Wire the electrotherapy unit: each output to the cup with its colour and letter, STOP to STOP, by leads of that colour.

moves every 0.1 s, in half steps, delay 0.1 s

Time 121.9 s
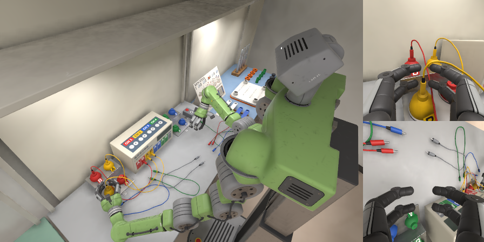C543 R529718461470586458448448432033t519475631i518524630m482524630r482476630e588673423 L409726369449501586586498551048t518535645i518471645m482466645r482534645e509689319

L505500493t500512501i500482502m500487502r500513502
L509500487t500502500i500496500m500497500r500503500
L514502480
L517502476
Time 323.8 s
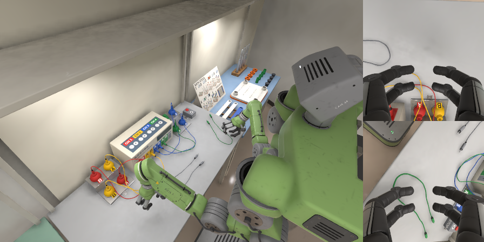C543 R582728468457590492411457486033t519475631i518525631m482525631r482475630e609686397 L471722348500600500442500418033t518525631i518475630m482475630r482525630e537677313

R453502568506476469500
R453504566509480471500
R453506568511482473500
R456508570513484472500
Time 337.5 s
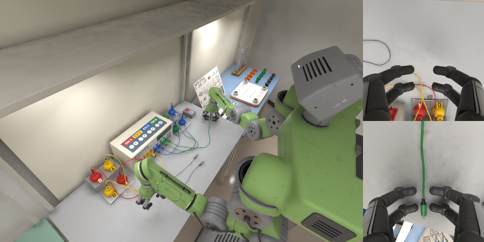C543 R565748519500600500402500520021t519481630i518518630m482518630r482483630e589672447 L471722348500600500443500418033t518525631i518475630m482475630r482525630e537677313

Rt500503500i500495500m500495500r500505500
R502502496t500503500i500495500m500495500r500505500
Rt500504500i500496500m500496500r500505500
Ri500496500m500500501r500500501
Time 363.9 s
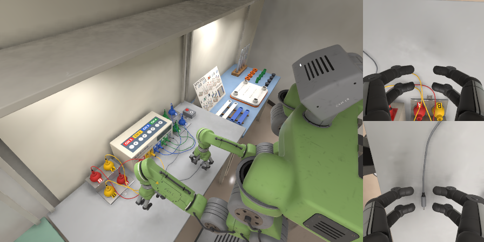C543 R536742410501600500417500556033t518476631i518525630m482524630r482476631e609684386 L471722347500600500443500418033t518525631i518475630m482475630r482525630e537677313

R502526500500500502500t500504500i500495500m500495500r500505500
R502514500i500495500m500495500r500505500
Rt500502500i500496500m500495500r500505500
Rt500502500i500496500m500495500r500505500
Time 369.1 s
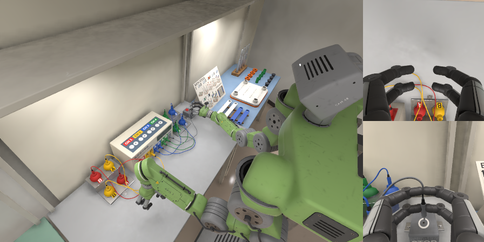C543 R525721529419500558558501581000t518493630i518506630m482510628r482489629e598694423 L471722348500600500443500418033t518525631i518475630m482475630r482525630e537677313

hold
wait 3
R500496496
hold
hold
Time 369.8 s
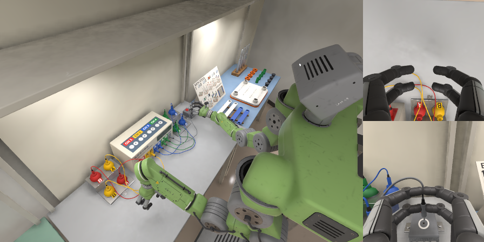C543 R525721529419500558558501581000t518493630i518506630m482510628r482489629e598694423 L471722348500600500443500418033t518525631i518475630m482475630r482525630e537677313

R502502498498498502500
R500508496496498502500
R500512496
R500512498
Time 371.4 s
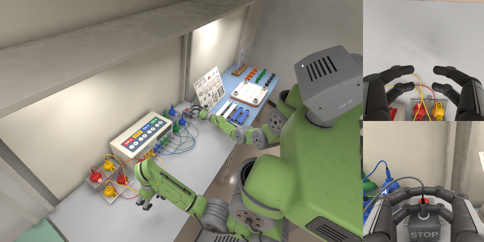C543 R525728529418499558558502582000t518493630i518506631m482510629r482489629e596694427 L471722347500600500443500418033t518525631i518475630m482475630r482525630e537678313

R500494496r500527479
hold
R502494496
hold
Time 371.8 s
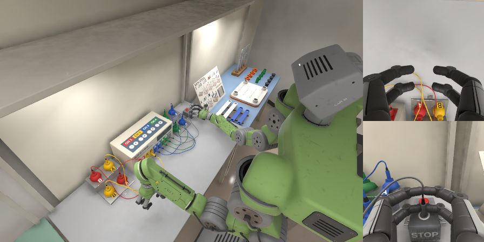C543 R525728529418501558558503582000t518493630i518506631m482510629r482489629e597694426 L471722348500600500442500418033t518525631i518475630m482475630r482525630e537678313

Rt500519485i500471474m500473480r500527480
R502498498t500510497i500481490m500483494r500518494
R502500498t500485512i500511510m500510512r500491512
Rt500467516i500536515m500533517r500468517
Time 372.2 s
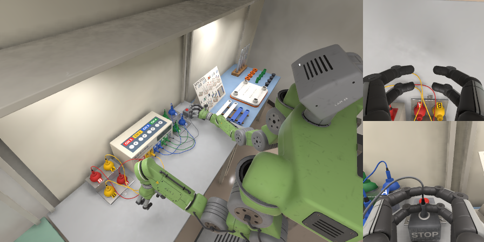C543 R525728529418500558558503582000t518493631i518506631m482510629r482489630e597694426 L471722348500600500443500418033t518525631i518475630m482475630r482525630e537677313

Rt500459513i500542512m500537514r500464514
R498498500t500471506i500535507m500532507r500468507
R502498498t500488501i500516501m500514501r500486501
R507498493m500504500r500496500
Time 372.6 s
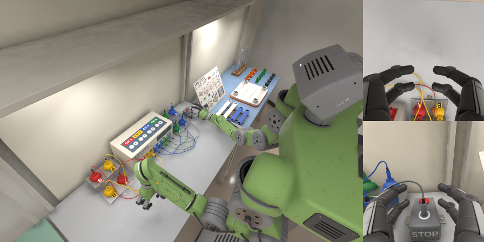C543 R525728529418500558558503582075t519454647i518544646m482546646r482454647e597694426 L470722348500600500443500418033t518525631i518475630m482475630r482525630e537677313

R513500488t500501499m500499500r500501500
R518502484
R524502483
R528500481
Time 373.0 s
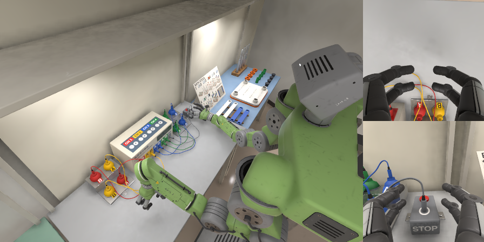C543 R528728527418500558558503582076t519454646i518546646m482547646r482453647e599696422 L471722347500600500443500418033t518525631i518475630m482475630r482525630e537677313

R530496478500498500500
R533492474498498496500
R537486474495500495500
R539484469493500491500
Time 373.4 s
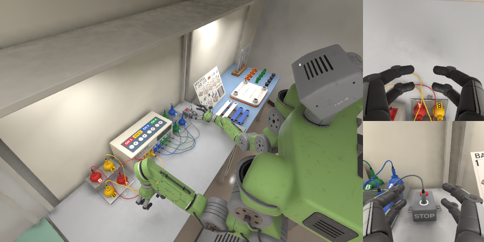C543 R534728523418502557557503582076t519454646i518546646m482546646r482454647e602697417 L471722348500600500443500418033t518525631i518475630m482475630r482525630e537677313

R540478467490500487500
R544474467488500481500
R544472467485500478500
R544472467483500476500
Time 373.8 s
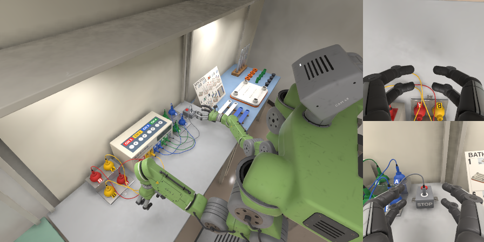C543 R544723515419517557558503581076t519454646i518546646m482546646r482454647e606695404 L471722347500600500443500418033t518525631i518475630m482475630r482525630e537677313

R545472469481500474500
R543472469481498472500
R541474471481498474500
R537480474481500476500
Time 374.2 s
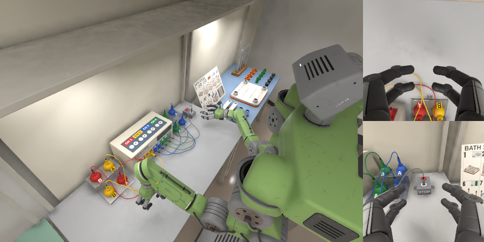C543 R554718508425540553558503581076t519454646i518546646m482546646r482454647e608689398 L471722347500600500443500418033t518525631i518475630m482475630r482525630e537677313

R533484476486500480500
R526484481488498483500
R523480487491498489500
R524472495495500495500
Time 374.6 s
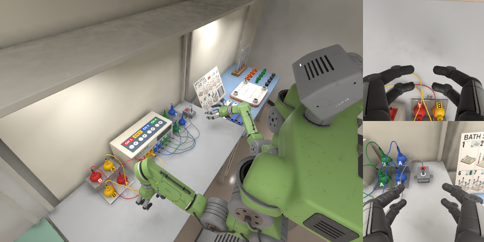C543 R560716504431554548559503581076t519454646i518546646m482546646r482454647e608686397 L471722347500600500443500418033t518525631i518475630m482475630r482525630e537677313

R524462499
R527450503
R531442504
R533444504
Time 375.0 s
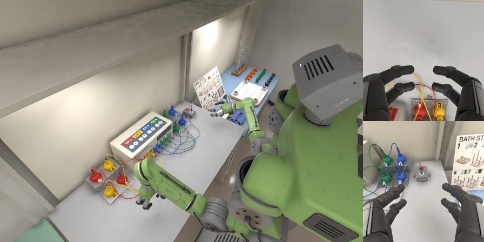C543 R566706504432556547559503581076t519454646i518546646m482546646r482454647e609682399 L471722347500600500443500418033t518525631i518475630m482475630r482525630e537677313

R527452503
R518466502
R512478501
hold
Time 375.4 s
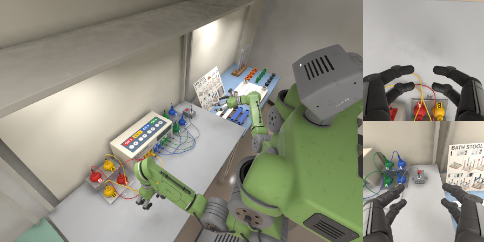C543 R571698505432557547559503581076t519454646i518546646m482546646r482454647e610679401 L471722347500600500443500418033t518525631i518475630m482475630r482525630e537677313

hold
hold
hold
hold
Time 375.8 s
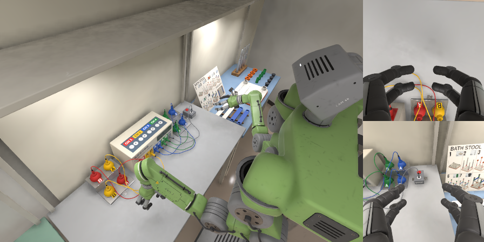C543 R571697505432557547559503581076t519454646i518546646m482546646r482454647e610679401 L471722347500600500443500418033t518525631i518475630m482475630r482525630e537677313

hold
hold
hold
hold
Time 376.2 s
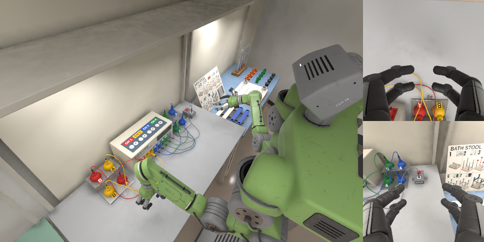C543 R571697505432556547559503581076t519454646i518546646m482546646r482454647e610679401 L471722347500600500443500418033t518525631i518475630m482475630r482525630e537677313

hold
hold
hold
hold
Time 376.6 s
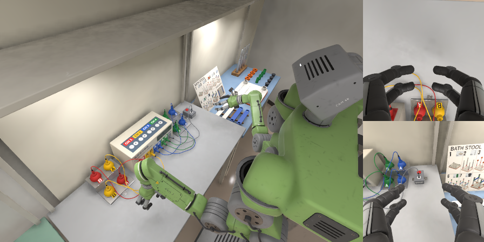C543 R571697505432556547559503581076t519454646i518546646m482546646r482454647e610679401 L471722347500600500443500418033t518525631i518475630m482475630r482525630e537677313

done
